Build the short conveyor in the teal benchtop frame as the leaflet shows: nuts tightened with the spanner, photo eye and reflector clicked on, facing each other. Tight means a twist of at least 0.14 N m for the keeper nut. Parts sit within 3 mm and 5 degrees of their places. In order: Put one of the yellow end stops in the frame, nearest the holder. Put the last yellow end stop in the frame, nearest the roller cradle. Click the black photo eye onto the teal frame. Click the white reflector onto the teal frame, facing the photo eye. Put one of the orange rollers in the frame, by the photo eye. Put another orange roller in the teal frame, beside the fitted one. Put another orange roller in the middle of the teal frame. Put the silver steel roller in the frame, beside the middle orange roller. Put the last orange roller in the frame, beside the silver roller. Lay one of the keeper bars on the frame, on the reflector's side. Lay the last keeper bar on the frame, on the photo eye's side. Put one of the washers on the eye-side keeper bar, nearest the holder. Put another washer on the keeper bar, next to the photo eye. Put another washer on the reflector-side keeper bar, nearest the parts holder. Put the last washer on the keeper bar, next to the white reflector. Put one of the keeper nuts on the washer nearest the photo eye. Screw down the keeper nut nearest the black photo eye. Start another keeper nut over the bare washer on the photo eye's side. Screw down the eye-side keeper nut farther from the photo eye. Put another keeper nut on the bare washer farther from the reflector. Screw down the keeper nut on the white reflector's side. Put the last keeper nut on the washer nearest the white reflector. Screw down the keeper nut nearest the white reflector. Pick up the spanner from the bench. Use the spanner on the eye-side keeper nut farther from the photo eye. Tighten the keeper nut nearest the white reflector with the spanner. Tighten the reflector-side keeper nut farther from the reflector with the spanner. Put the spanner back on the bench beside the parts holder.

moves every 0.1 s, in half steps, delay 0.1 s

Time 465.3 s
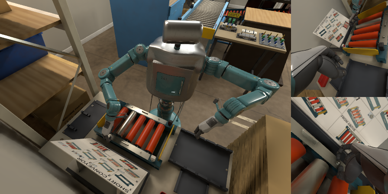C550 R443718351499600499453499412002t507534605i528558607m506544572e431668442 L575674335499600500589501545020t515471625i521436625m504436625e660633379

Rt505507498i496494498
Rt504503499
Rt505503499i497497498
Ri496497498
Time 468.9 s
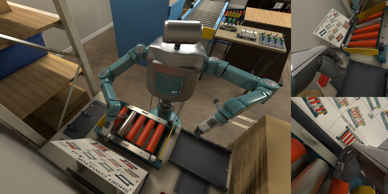C550 R443718351499600499453499412006t514532605i522562607m506544572e431668442 L575674335499600500589501545020t515471625i521436625m504436625e660633379

Rt495503500i504495500
Rt501505500i499494499
Rt504507499i496493498
R500502500t505505499i496495498
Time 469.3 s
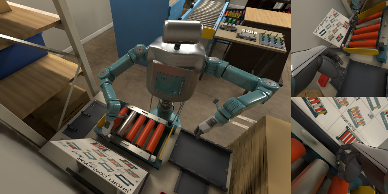C550 R443718351499600499453499412000t508536605i527556606m506544572e431668442 L575674335499600500589501545020t515471625i521436625m504436625e660633379

hold
Rt505503499i497496498
Rt505503499i496496498
Rt506503498i495497498
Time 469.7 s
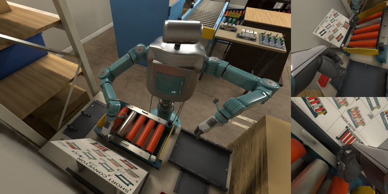C550 R443718351499600499453499412000t510537606i526556607m506544572e431668442 L575674335499600500589501545020t515471625i521436625m504436625e660633379

Rt507503498
Rt507504497i496496497
Rt506504497
Rt505504498i499496498
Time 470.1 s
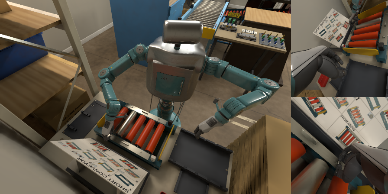C550 R443718351499600499453499412001t515535606i520558607m506544572e431668442 L575674335499600500589501545020t515471625i521436625m504436625e660633379

Rt502499500i499500500
Rt502499500i499503500
Rt502497499i499505499
Rt500498499i501504499
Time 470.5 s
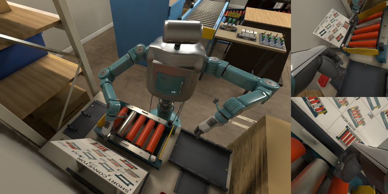C550 R443719351499600499453499412003t518534606i518560607m506544572e431668442 L575674335499600500589501545020t515471625i521436625m504436625e660633379

Rt495499500i504501500
Rt490501500i508498500
Rt489502500i509496500
Rt493503500i506496500
